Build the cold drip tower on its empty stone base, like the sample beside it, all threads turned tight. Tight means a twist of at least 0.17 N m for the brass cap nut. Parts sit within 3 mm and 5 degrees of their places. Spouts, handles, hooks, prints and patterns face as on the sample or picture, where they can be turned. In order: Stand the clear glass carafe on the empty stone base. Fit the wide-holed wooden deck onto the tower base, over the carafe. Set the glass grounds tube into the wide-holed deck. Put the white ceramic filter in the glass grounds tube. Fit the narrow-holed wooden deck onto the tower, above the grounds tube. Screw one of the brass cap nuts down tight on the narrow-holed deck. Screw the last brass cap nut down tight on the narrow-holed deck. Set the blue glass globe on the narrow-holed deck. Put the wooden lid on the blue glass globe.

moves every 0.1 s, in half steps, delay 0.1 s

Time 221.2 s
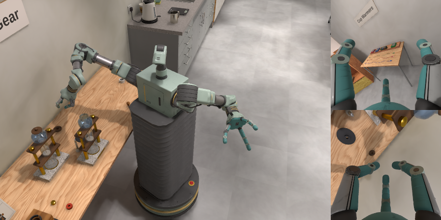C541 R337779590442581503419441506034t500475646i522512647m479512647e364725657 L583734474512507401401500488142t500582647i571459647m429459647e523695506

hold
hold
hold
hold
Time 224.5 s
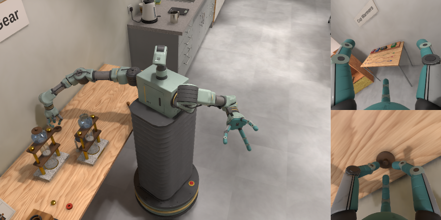C541 R296855626500600500400500495034t500475646i522512647m479512647e357770653 L583734473512507401401500488142t500582647i571459647m429459647e523695506

hold
hold
hold
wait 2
R504494499
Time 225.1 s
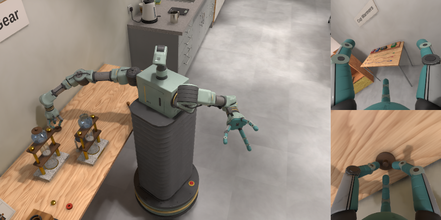C541 R296856626500600500400500494034t500475646i522512647m479512647e357771652 L583734473512507401401500488142t500582647i571459647m429459647e523695506

hold
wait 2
R504500501
R504508501
R506518500
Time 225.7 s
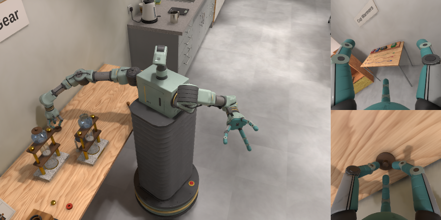C541 R296856626500600500400500495034t500475646i522512647m479512647e357771652 L583734473512507401401500488142t500582647i571459647m429459647e523695506

R504524499e499514481
R504526499e500514479
R504522501
R504514501
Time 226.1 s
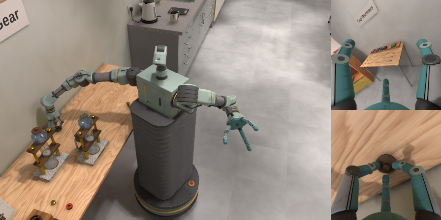C541 R297861626500600500400500495034t500475646i522512647m479512647e357773650 L583734473512507401401500488142t500582647i571459647m429459647e523695506

R504506501
hold
hold
hold
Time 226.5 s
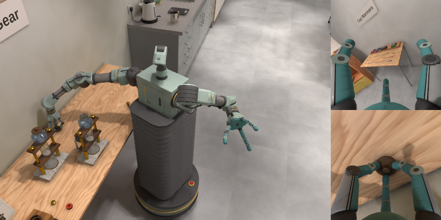C541 R297863626500600500400500495034t500475646i522512647m479512647e357774649 L583734473512507401401500488142t500582647i571459647m429459647e523695506

Rt500505500i495498500m505497500
hold
Rt500505500i495497500m505497500
Rt500505500i495497500m505497500
Rt500505500i495497500m505497500
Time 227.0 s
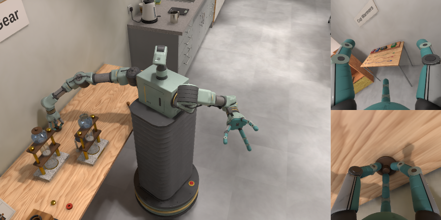C541 R297863626500600500400500495023t500481646i517510647m484509647e357774649 L583734473512507401401500488142t500582647i571459647m429459647e523695506

Rt500505500i495497500m505497500
Rt500505500i495497500m505497500
Rt500501500i498499499m502499499
Rt500503498i494496496m506497496
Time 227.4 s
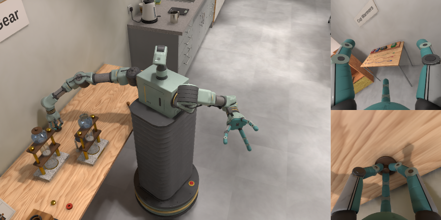C541 R297863626500600500400500495014t500485647i514508648m487507648e357774649 L583734473512507401401500488142t500582647i571459647m429459647e523695506

Rt500507496i490494494m510494494
Rt500509495i488493493m512493493
Rt500508496
Rm511494494
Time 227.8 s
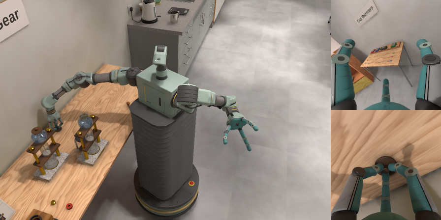C541 R297863626500600500400500495013t500486646i513507647m488506647e357774649 L583734473512507401401500488142t500582647i571459647m429459647e523695506

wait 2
R504492501
R504484501
R504468501
R504448499500498500500
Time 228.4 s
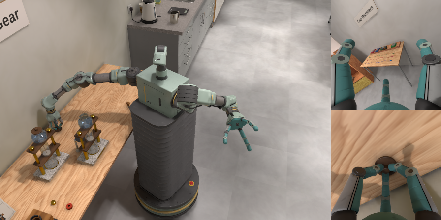C541 R297862626500600500400500495012t500486646i513507646m488506646e357773651 L583734473512507401401500488142t500582647i571459647m429459647e523695506

R505418497500492500500
R506394495500484500500
R509378492500472500500
R513374485500464500500
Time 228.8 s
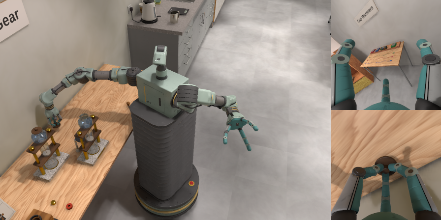C541 R297848626500600500401500488012t500486646i513507646m488506646e357764657 L583734473512507401401500488142t500582647i571459647m429459647e523695506

R517378478500456500500e505448518
R521384471501456498500
R527390464501454498500
R532394455501454498500
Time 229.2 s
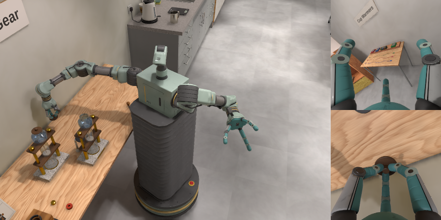C541 R300827622500600500407500463012t500486646i513507646m488506646e358756661 L583734473512507401401500488142t500582647i571459647m429459647e523694506

R539402447500454500500
R546410439500456500500
R553422428500456500500
R557430421500454500500
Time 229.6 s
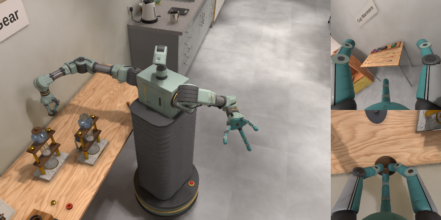C541 R306810612500600500421500439012t500486646i513507646m488506646e358750660 L583734473512507401401500488142t500582647i571459647m429459647e523694506

R564440419501454498500
R568442420501454498500e500466466
R574444426501456498500
R581444432500454500500
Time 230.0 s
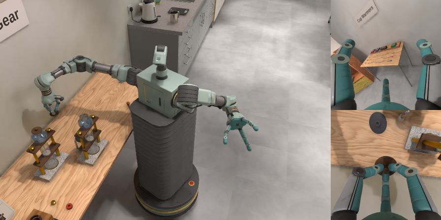C541 R317800598500600500441500419012t500486646i513507646m488506646e358744655 L583734473512507401401500488142t500582647i571459647m429459647e523695506

R587444440500454500500
R589444445498454499500
R592444450499456498500
R594446453499456498500
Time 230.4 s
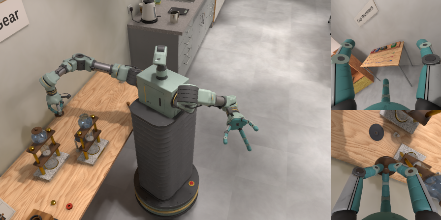C541 R330791588500600500463500407012t500486646i513507646m488506646e358740653 L583734473512507401401500488142t500582647i571459647m429459647e523695506

R597446456501454498500
R598446458500454500500i489494494m512495494
R601444463500454500500
R605444465500458500500
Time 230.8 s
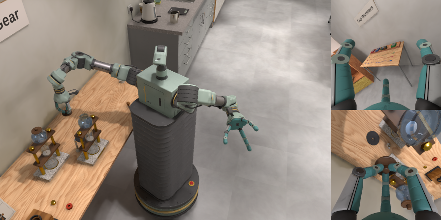C541 R349781579500600500494500400012t500486646i513507646m488506646e360733647 L583734473512507401401500488142t500582647i571459647m429459647e523695506

R608446468501462498500
R607454470501470498500
R586486478499482498500
R559518484
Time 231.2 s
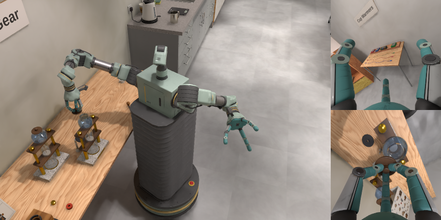C541 R368772573500600500516500401012t500486646i513507646m488507646e362725642 L584734473512507401401500488142t500582647i571459647m429459647e523695506

R529534494
R511528499500500500500
R501514502
hold
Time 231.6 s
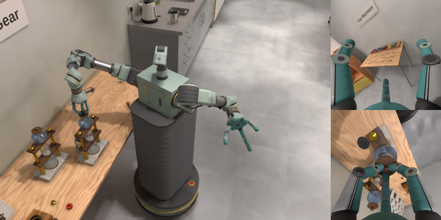C541 R373777572500600500518500402012t500486646i513507646m488507646e361728640 L583734473512507401401500488142t500582647i571459647m429459647e523695506

hold
hold
hold
hold
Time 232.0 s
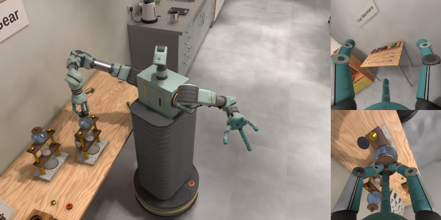C541 R373778572500600500518500402012t500486646i513507646m488507646e361728641 L584734473512507401401500488142t500582647i571459647m429459647e523695506

R499498504
R499500504
hold
hold
hold
